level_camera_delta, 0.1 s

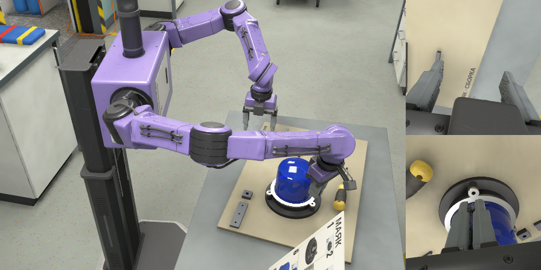R 297 913 902, -11 98 14, -79 0 -61, 8. L 162 885 1178, 0 100 0, -96 0 26, 78. Base. Camera 1864, -2 61 79, 100 3 0

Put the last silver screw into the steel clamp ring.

R499518500500500500492 L500500500 B500500500
